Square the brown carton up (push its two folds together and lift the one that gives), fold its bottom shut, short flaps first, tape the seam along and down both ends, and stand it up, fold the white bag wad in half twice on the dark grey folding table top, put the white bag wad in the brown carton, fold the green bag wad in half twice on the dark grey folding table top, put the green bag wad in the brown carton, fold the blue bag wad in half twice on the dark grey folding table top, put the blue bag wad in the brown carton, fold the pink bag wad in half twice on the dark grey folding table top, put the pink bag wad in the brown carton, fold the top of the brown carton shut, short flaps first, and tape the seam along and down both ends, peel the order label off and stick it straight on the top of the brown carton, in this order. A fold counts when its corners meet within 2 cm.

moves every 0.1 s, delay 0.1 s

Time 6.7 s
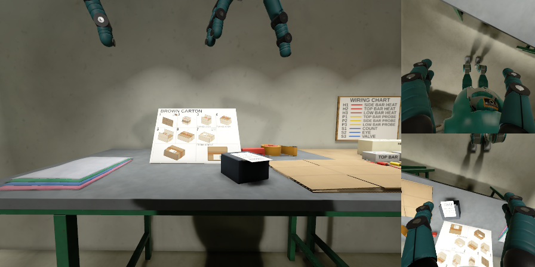C504 R521465315500600500405500469126t500425646i512574647m488574647e592427301 L448468298500600500595500531126t500575645i512426647m488426647e393424250 E481504

hold
R500497500e499503504 L500496499e499503503
R501489499501500500500e498504509 L501488499501500500500e497504507
R501479498e497500510 L501480499e498500509
R501472498501500500500e495494509 L501473498501500500500e501495507
R500471499501500500500e493492507 L500472498e503492505
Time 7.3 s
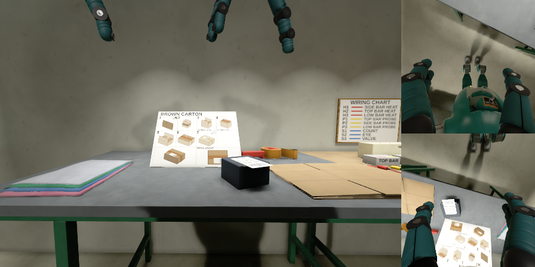C504 R522464313500600501405500469126t500425646i512574647m488574647e592433303 L449467297500600501595500531126t500575645i512426647m488426647e393431252 E481504

R500476499501500500500e495490503 L500476499e504489502
R500481499e497488500 L500481499500500501500e504487499
R500480499e497487498 L500480500e505486498
R500482500e496489498 L500483500e506488497
R500488502e495494498 L500489501e506492497
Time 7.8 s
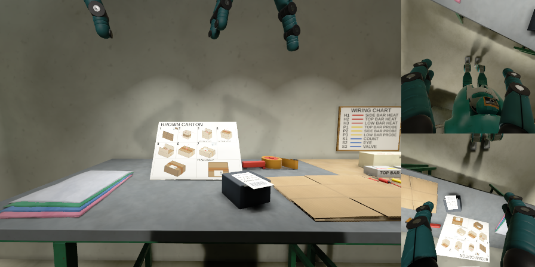C504 R522465311500600502405500468126t500425646i512574647m488574647e590440302 L449468295499600502595500531126t500575645i512426647m488426647e396438251 E481504

R499493503499500500500e497493495 L499493503499500499500e507493495
R499502504498500499500 L499502504498500499500e504503500
R499506503498500499500 L499507503
L499505502499500500500
R500496500
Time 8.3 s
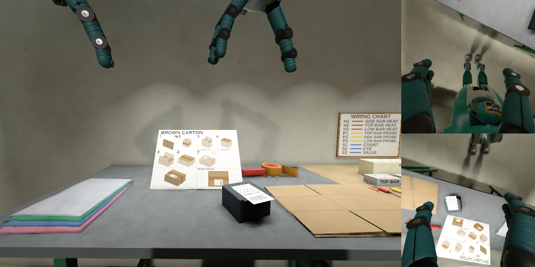C504 R522473312501600499405500469126t500425646i512574647m488574647e588448301 L449477296500600499595500531126t500575645i512426647m488426647e398446250 E481504

hold
E500502
E500519
E500547
E500576
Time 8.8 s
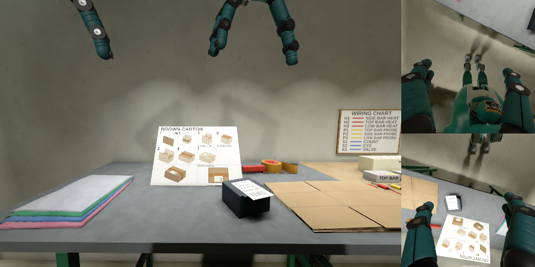C506 R522471312501600500405500469126t500425646i512574647m488574647e588447300 L449475296500600500595500531126t500575645i512426647m488426647e398445250 E481506

E500590
E500583
E500556
hold
hold
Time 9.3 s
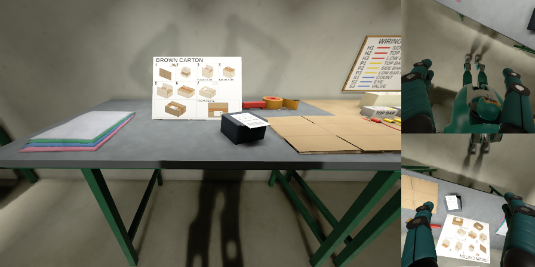C529 R523463312501600500405500469126t500425646i512574647m488574647e589438300 L449466296500600500595500531126t500575645i512426647m488426647e398437250 E481529

hold
hold
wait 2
R507510503497500509500t500503500i500497500m500497500e525505491 L498500499t500497500i500503500m500503500
R515520507494500519500t500512500i500489500m500489500e548514482 L497501498t500495500i500505500m500505500e497496495
R520525508493500522500i500488500m500488500 L498501497t500495500i500505500m500505500e497494494
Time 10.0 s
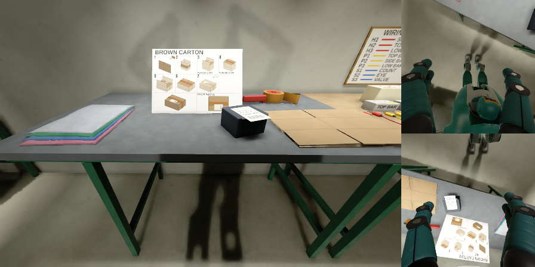C530 R523464312496600498405495469126t500426646i512573647m488573647e593438298 L449466296500600500595500531126t500574646i512427647m488427647e398436250 E481530

R519525507493500523500t500510499i500489499m500489499 L497500497t500496500i500504500m500504500e497494493
R517525507493500523500t500507499i500490499m500490499e545524473 L495501498t500496500i500504500m500504500e498494494
R516522507494500521500t500506500i500489500m500489500 L495501498i500504500m500504500e497494494
R511515505496500512500t500506500i500488500m500488500 Lt500497500i500504500m500504500
Rt500506500i500487500m500487500 Lt500497500i500504500m500504500
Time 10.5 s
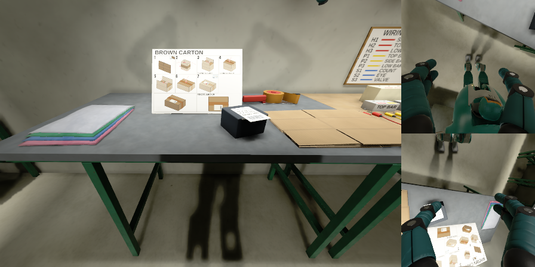C530 R531476316459590487414457472098t500441645i512556646m488556646e617450284 L447466294500600500595500530116t500567646i512434647m488434647e396433246 E481530

Rt500508500i500488500m500488500 Lt500497500i500504500m500504500
R499500500500500500500t500508500i500488500m500488500 Lt500497500i500504500m500504500
Rt500509500i500488500m500488500 Lt500497500i500504500m500504500
Rt500509500i500488500m500488500 Lt500497500i500504500m500504500
Rt500509500i500488500m500488500 Lt500497500i500504500m500504500
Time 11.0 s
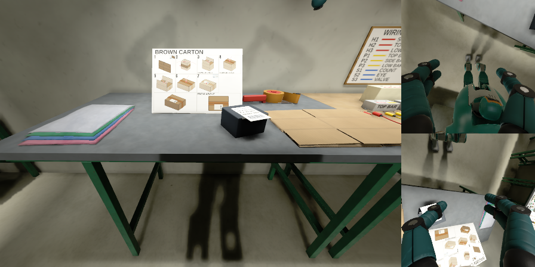C530 R533478316452587485418450473067t500452646i512536647m488536647e619450283 L447466294500600500595500531104t500562646i512441647m488441647e396433246 E481530

Rt500510500i500488500m500488500 L501501500500500499500t500497500i500504500m500504500
Rt500512500i500488500m500488500 L504502499500501497500t500497500i500504500m500504500
Rt500512500i500488500m500488500 L508503498499502495500t500497500i500504500m500504500
Rt500512500i500495500m500495500 L511504497498503493500t500497500i500504500m500504500e498501498
Rt500512500i500495500m500495500 L515506496498503490500t500496500i500504500m500504500e497501497
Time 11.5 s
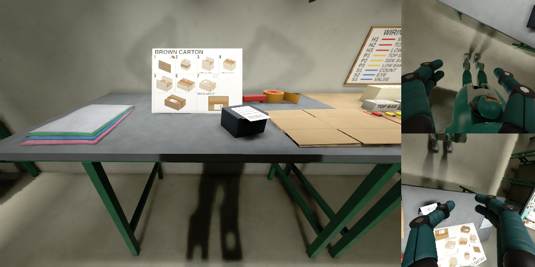C530 R533478316452587486418450473033t500468646i512519647m488519647e619450283 L449467294504600499596496529094t500557646i512447647m488447647e395434246 E481530

Rt500512500i500497500m500497500 L519506494498503488500t500496500i500504500m500504500e495503496
Rt500501499 L522506493498503485500t500496500i500505500m500505500e494507498
Rt500508497i500492497m500492497 L526504491498504483500t500496500i500505500m500505500e493507496
Rt500505500i500499500m500499500 L529502490497503480500i500505500m500505500e492508496
Rt500508498i500495498m500495498 L532498489496502478500t500496500i500505500m500505500e492508495
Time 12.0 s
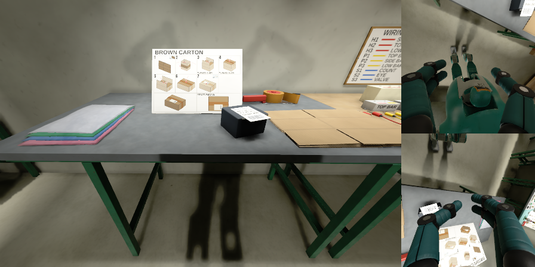C530 R533478316452587485418450473015t500481645i512513646m488513646e619450283 L460470290528596494594475524082t500552646i512453647m488453647e393436245 E481530

Rt500514494i500489496m500489496 L532496489495501476500t500496500i500505500m500505500e491510495
Rt500498501i500502501m500502501 L533490489496500474500t500496500i500505500m500505500e490509493
Rt500496503 L533488490495498472500t500496500i500505500m500505500e489512493
L531482493494495471500t500496500i500505500m500505500e489512492
L528476496493492471500t500496500i500505500m500505500e489511491
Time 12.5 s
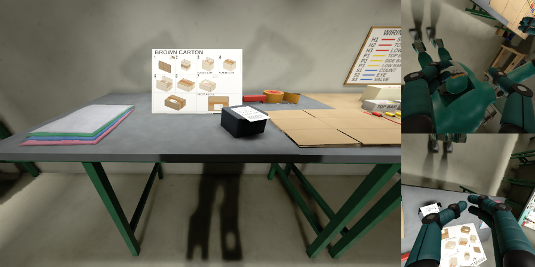C530 R533478316452587485418450473004t500488644i512509646m488509646e619450283 L479466284567573486574438527069t500547646i512460647m488460647e388441242 E481530

L523474501492490470500t500496500i500505500m500505500e489512491
L518472506490487470500t500496500i500505500m500505500e489513490
L511471513489484471500t500495500i500505500m500505500e489512488
L504474519487481473500t500495500i500505500m500505500e489513488
L496480526485477475500t500495500i500505500m500505500e489513488
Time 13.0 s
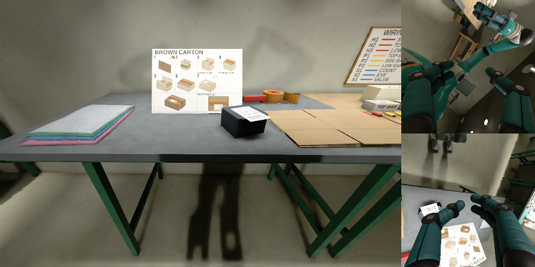C530 R533478316452587486418450473010t500485645i512512647m488512647e619450283 L491450285596526495525417551056t500540646i512467647m488467647e382447237 E481530

L488486533484475477500t500495500i500505500m500505500e489513487
L478492539482473480500t500495500i500506500m500506500e490512486
L469496543480471482500t500495500i500506500m500506500e491511486
L459500547478469482500t500494500i500506500m500506500e491511487
L450502548476468483500t500494500i500506500m500506500
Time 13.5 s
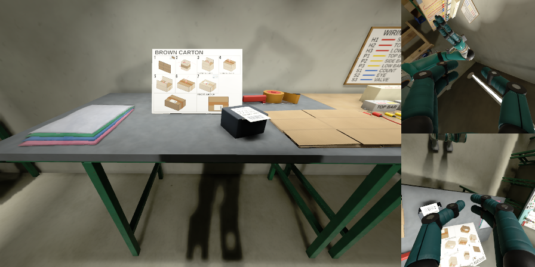C530 R533478316452587486418450473010t500485645i512512647m488512647e619450283 L483443305592493540464440572041t500533646i512475647m488475647e377453230 E481530

L441504547474468483500t500494500i500506500m500506500
L435505541474469483500t500494500i500506500m500506500e494509489
L433513532473470484500t500494500i500506500m500506500e495509490
L436521521471473484500t500494500i500506500m500506500e495508490
L441527510470476485500t500494500i500506500m500506500e496507490
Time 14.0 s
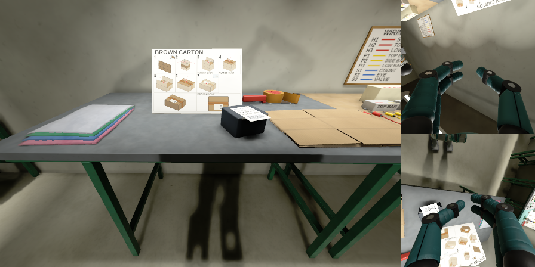C530 R533478316452587486418450473010t500485645i512512647m488512647e619450283 L451446330553503585415491553023t500524646i512483647m488483647e373457224 E481530

L449532499469480486500t500494500i500506500m500506500e496507491
L457533488469483487500t500494500i500506500m500506500e496505490
L466536480469486488500t500494500i500506500m500506500e496505491
L474530473470489489500t500494500i500506500m500506500e497503491
L482529467471493489500t500494500e498503492
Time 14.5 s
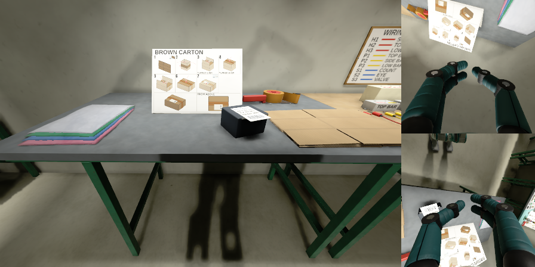C530 R533478316452587486418450473010t500485645i512512647m488512647e619450283 L424464328527545585406533512006t500515646i512492647m488492647e371460218 E481530

L488524463473496490500t500494499e498503492
L492521462474498491500t500494499e498503493
L496516461476500492500t500495498i500504498m500504498e498502494
L499511461478502493500t500488494i500510495m500510495e499502495
L500506462480503493500t500482490i500515492m500515492e499502495
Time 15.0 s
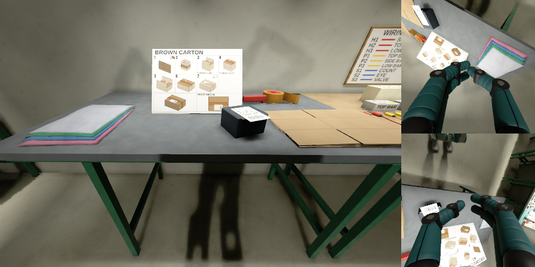C530 R533478316452587486418450473010t500485645i512512647m488512647e619450283 L418478308532576556413548485000t500507645i512496647m488496647e369462213 E481530

L501502465482504494500t500482489i500515492m500515492e499500495
L501503468484504495500t500489494i500509495m500509495e499501497
L501499472487504495500t500496498i500504498m500504498e499502497
L501498475489504496500t500503501i500499501m500499501e499501497
L500498479491504497500i500499500m500499500e500501498
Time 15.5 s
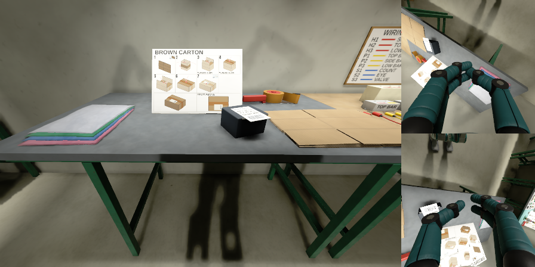C530 R533478316452587485418450473010t500485645i512512647m488512647e619450283 L418480290542586530417550475000t500504643i512499645m488499645e368463210 E481530

L500498484493504498500t500501500i500499500m500499500
L501498489495503498500
L501500494
L500499498
hold
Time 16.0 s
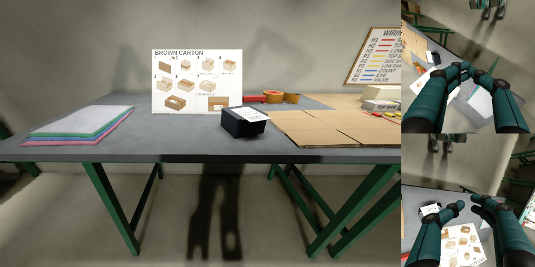C530 R533479316452587485418450473010t500485645i512512647m488512647e619451283 L418479280548587516418550473000t500506644i512497646m488497646e368463209 E481530

Li500501500m500501500
hold
Lt500499500
B500499500
B501497499
B501494498
B502491496
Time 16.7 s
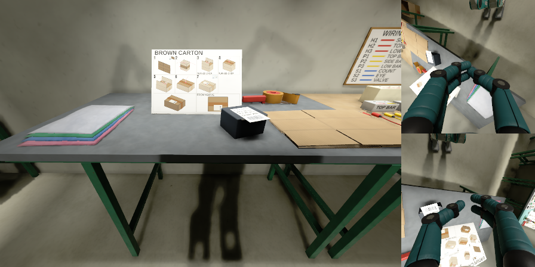C530 R533478316452587486418450473010t500485645i512512647m488512647e619450283 L418479280548587516418550474000t500506644i512497646m488497646e368463208 E481530

L501500500 B503488495
B503485495
B504483494
B504481493
B505478492
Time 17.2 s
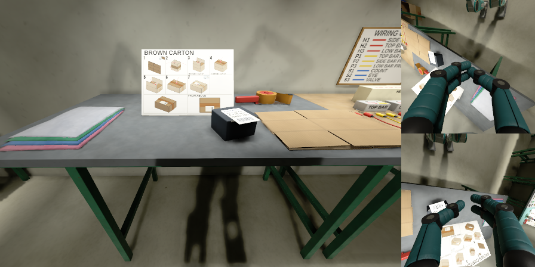C530 R533478316452587486418450473010t500485645i512512647m488512647e618450282 L418479280547587516418550474000t500506644i512497646m488497646e367463207 E481530

B505476491
B505474490
B506471489
B507469489
B507468488
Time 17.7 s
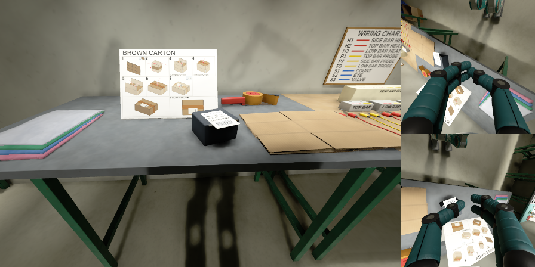C530 R533478316452587486418450473010t500485645i512512647m488512647e619450283 L418479280548587516418550473000t500506644i512497646m488497646e368463209 E481530

B507467487
B507465487
B507464487
B508462486
B508461485
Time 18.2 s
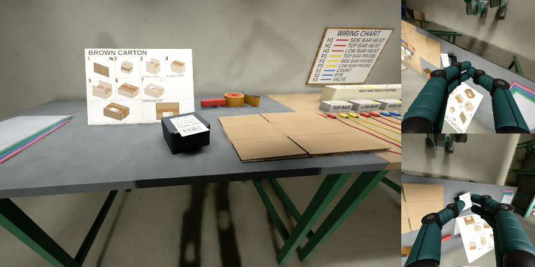C530 R533478316452587486418450473010t500485645i512512647m488512647e617450282 L418479280547587516418550473000t500506644i512497646m488497646e366463207 E481530

B508461485
B508461485
B508460485
B508460485
B509460486
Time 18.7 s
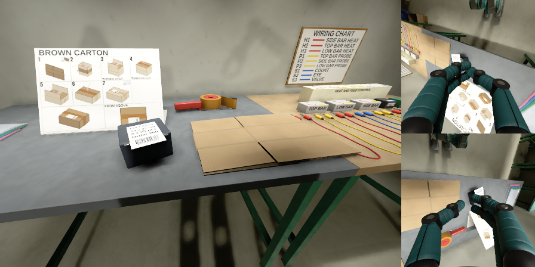C530 R533478316452587486418450473010t500485645i512512647m488512647e617450282 L418479280547587516418550473000t500506644i512497646m488497646e366463207 E481530

B509461486
B508461485
B508462485
B508462486
B507463487
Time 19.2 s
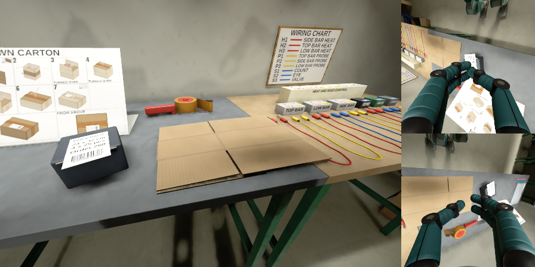C530 R533478316452587486418450473010t500485645i512512647m488512647e617450282 L418479280547587516418550473000t500506644i512497646m488497646e366463207 E481530

B507465487
B507466487
B507468488
B507470489
B506472489
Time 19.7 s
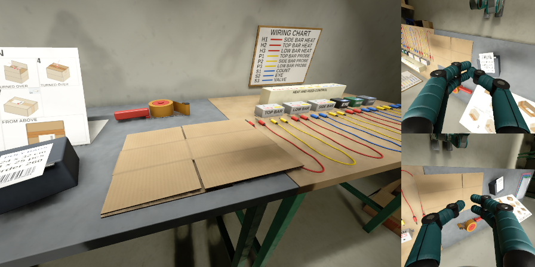C530 R533478316452587486418450473010t500485645i512512647m488512647e617450282 L418479280547587516418550473000t500506644i512497646m488497646e367463207 E481530

B505473490
B505475491
B505478492
B505481493
B504483493
